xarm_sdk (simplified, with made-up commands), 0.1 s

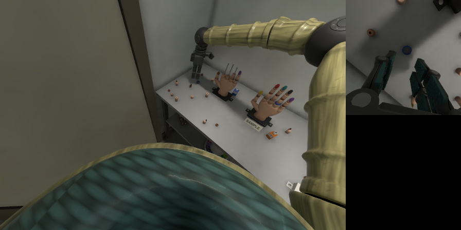R 818 171 827, -1 0 -100, -99 -15 1, 41. Camera 116 29 1367, 51 23 -83, 41 -91 0
arm.set_servo_cartesian([817.6, 171.4, 826.8, 179.5, 0.0, -81.3])
arm.set_gripper_position(312)

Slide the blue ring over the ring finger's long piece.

arm.set_servo_cartesian([817.6, 171.3, 822.4, 179.6, 0.0, -81.4])
